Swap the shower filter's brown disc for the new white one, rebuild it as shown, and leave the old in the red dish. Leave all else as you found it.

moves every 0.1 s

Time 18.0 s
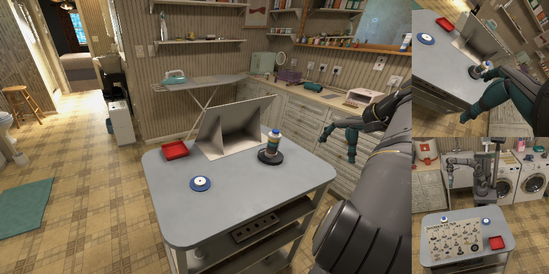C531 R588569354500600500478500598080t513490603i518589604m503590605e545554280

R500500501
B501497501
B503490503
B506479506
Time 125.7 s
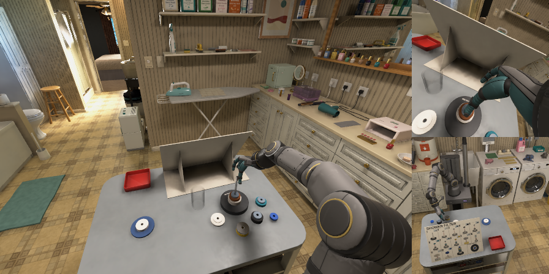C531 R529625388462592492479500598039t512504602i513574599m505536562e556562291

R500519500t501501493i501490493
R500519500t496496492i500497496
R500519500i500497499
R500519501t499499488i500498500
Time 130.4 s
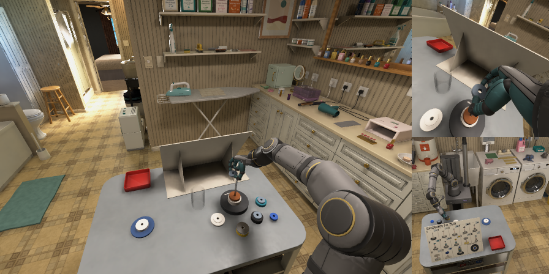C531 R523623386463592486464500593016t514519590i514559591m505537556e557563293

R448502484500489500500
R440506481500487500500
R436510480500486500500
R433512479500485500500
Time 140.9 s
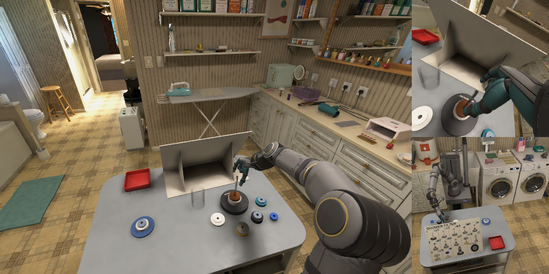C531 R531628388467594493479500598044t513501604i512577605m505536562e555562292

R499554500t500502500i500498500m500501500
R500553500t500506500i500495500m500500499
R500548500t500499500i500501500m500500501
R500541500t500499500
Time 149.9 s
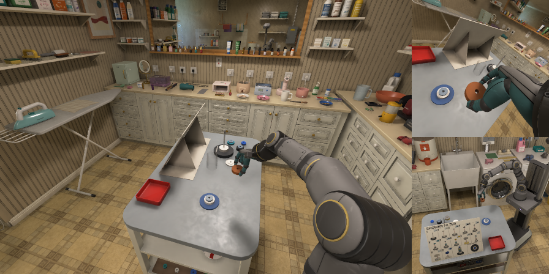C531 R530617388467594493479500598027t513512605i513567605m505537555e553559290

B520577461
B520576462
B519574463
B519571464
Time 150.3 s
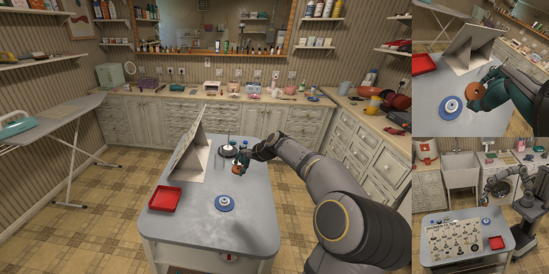C530 R530617388467594493479500598027t513512605i513567605m505537555e553559290

B518568465
B517564467
B515560470
B514555473
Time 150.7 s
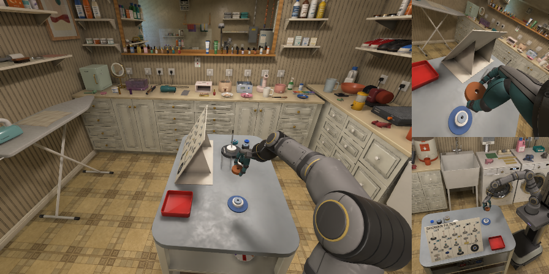C531 R530617388467594493479500598027t513512605i513567605m505537555e553559290

B513550475
B511544477
B509538481
B508531484
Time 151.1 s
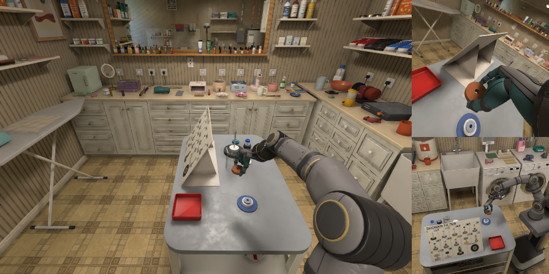C531 R530617388467594493479500598027t513512605i513567605m505537555e553559289

B506525488
B504518491
B502511494
hold
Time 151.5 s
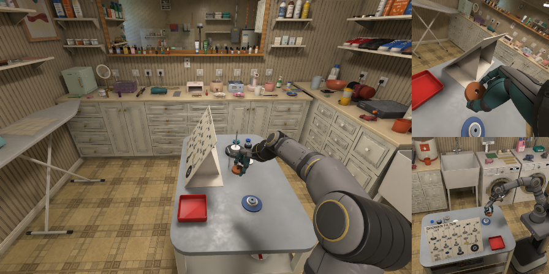C531 R531617388467594493479500598027t513512605i513567605m505537555e553559290

hold
hold
hold
hold
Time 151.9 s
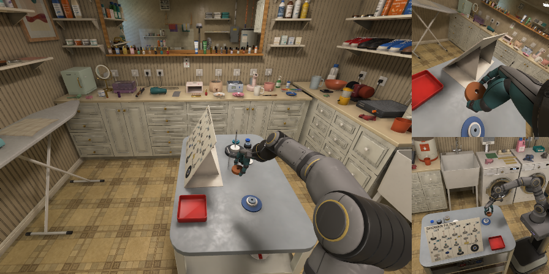C531 R530617388467594493479500598027t513512605i513567605m505537555e553559290

R496496500500499500500
R492493499500498500500
R482495497500497500500
R474500495500496500500
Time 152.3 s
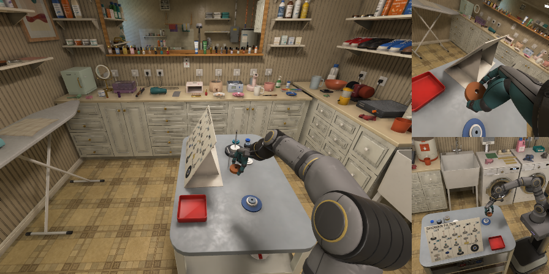C531 R527615388467594492477500597027t513512605i513567605m505537555e552559289

R464508493500493500500
R457514492500491500500
R450522492500488500500
R447529491500487501500
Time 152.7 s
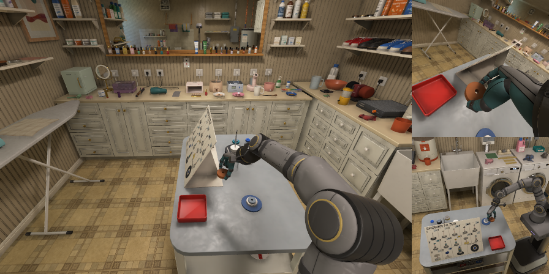C531 R513620385468594489467500594027t513512605i513567605m505537555e550559290

R445534491500485501500
R446538490500485501500
R449542491500484500500
R453544492500485500500
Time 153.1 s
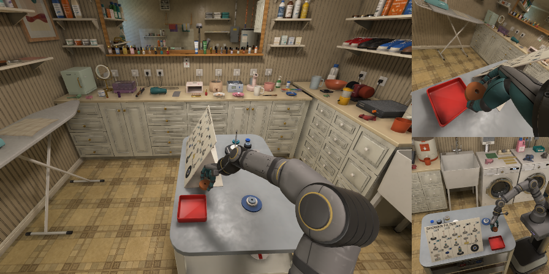C531 R496632382470594483451500587027t513512605i513567605m505537555e550562297

R461545493500487500500
R468544494500489500500
R477540496500491500500
R485534497501493500500
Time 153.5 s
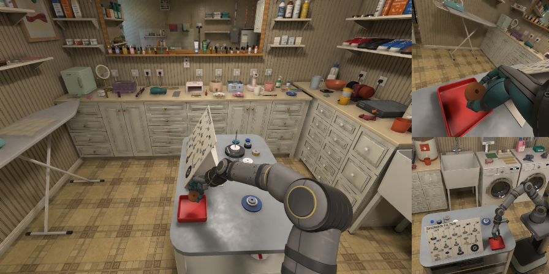C531 R486646380473594479441501581027t513512605i513567605m505537555e550569306

R492526499
R497518499500497501500
R499510500
R500505500500499500500
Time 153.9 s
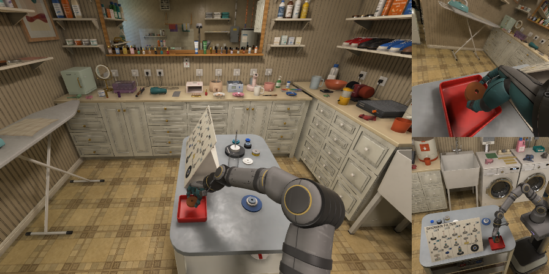C531 R485652379473594479438500578027t513512605i513566605m505537555e550573310

hold
hold
hold
R500506500
R499513499
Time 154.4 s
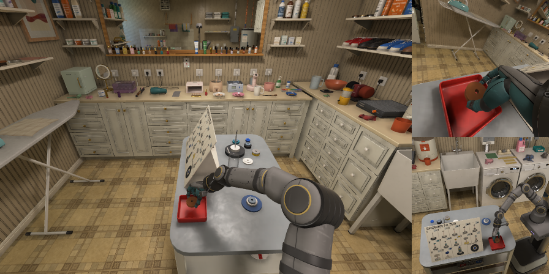C531 R485653379473594479438500578027t513512605i513567605m505537555e550573311

R499522499
R499526499
R500524500
R500518500
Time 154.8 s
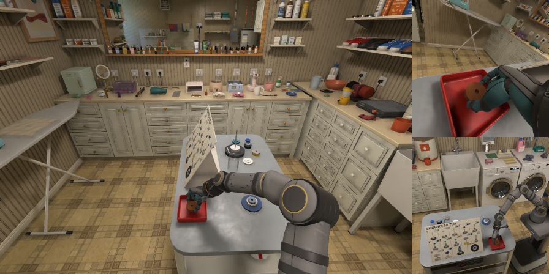C531 R484660379473594479438500578027t513512605i513567605m505537555e551577313

R500511500
Rt500504499i500496500
Rt500501500i500499500
R500501500t500499500i500501500
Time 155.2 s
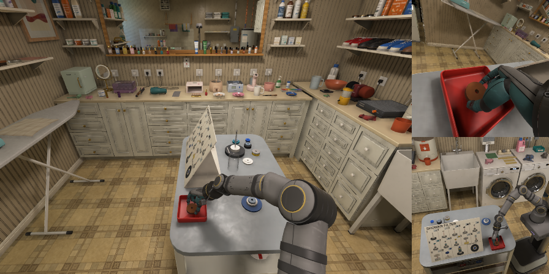C531 R484663379473594479438500578027t513512604i513567605m505537555e551578315

Rt500498500i500501500
Rt500498500i500502500
Rt500497500i500502500
Rt500493500i500505500m500500501
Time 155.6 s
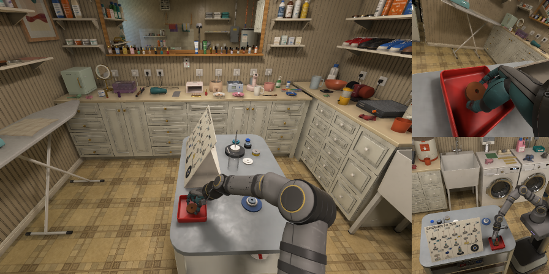C531 R484663379473594479438500578029t513511604i513569605m505537555e551578315

Rt499491500m500500504
Rt499491500m500500505
Rt499493500m500500505
Ri500501500
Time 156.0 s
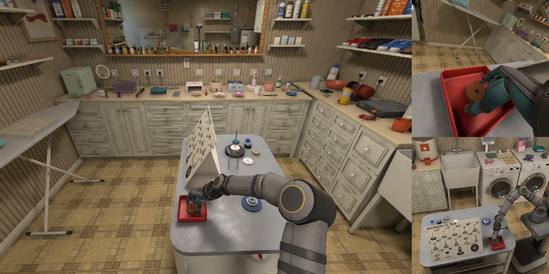C531 R484663379473594479438500578039t513503605i513573605m505537560e551578315

Rm500500502
hold
Rt500503500i501497500
Rt500506500i500495500m500500498
Rm500500497
Rt500507500
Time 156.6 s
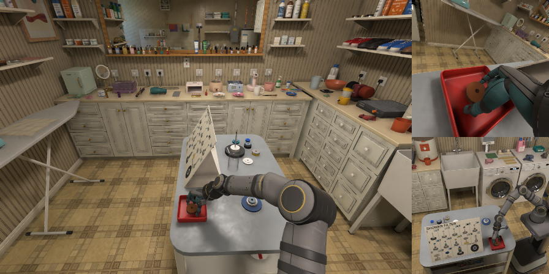C531 R484663379473594479438500578037t513504604i513570605m505537560e551578315

R500497500t499504500i500500501m500500497
R501491500i500501500
R500482500500498500500i500502500m500500499
R500472500500496500500t500498500i500503500m500500502
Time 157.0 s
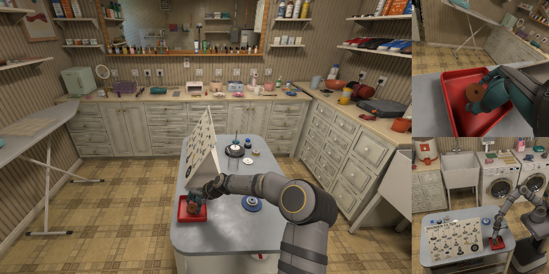C531 R484662379473594479438500578033t513507604i513570606m505537558e551577314

R496463498500493500500t500496500i500505500m500500504
R489456494500491500500t500496500m500500504
R480452488500488500500
R470451481500485500500
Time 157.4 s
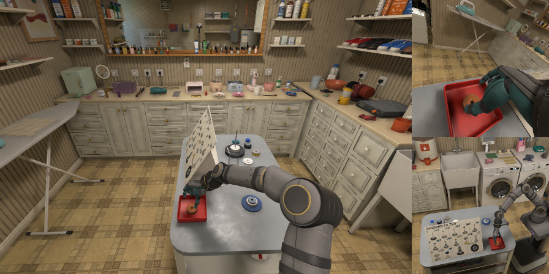C531 R482648377476594477431500572039t512504605i513575605m505537562e549572310

R463454475499483501500
R458458471499482501500
R457466470499483501500
R458473471500485500500
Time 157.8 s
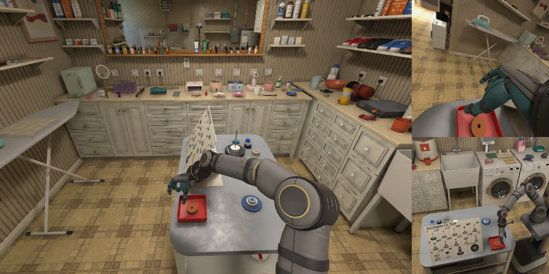C531 R469634369480594472419500558040t512504605i513575605m505537562e545568308

R463484475500488500500
R468492479500491500500
R477500485500494500500
R485506490500496500500
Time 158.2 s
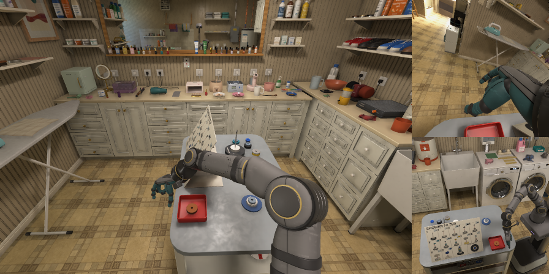C531 R458631361484594470412500548040t512504605i513575605m505537562e540567308

R493507495
hold
hold
hold
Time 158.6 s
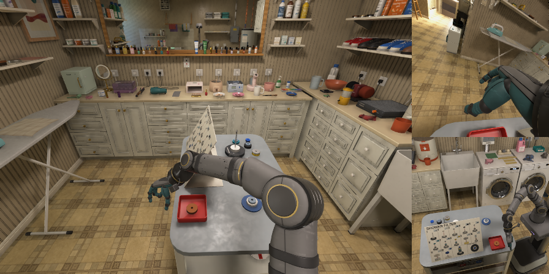C531 R456633360484594470411500547040t512504605i513575605m505537562e539568309

hold
B499499501
B497495505
B494489510
B491481516
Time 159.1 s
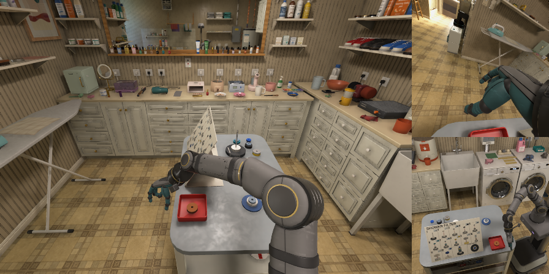C531 R457633360484594470412500547040t512504605i513575605m505537562e540568309

B487475521
B484468527
B481463532
B478457537
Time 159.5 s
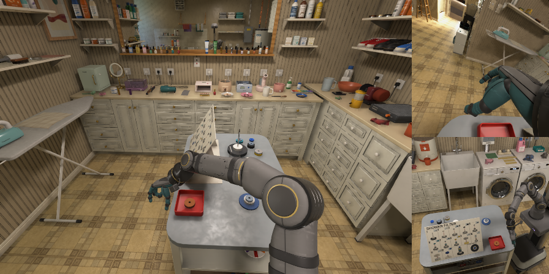C531 R457633360484594470412500547040t512504605i513575605m505537562e540568309

B476452542
B474446546
B472442549
B470438552
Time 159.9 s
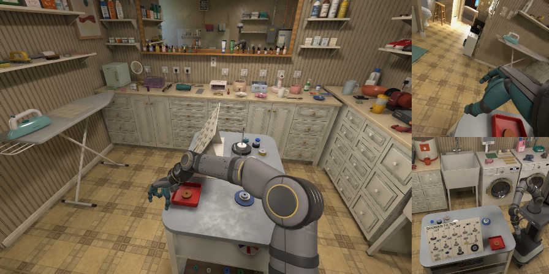C531 R457633360484594470412500547040t512504605i513575605m505537562e540568309

B468435556
B467432558
B466430560
B466428561
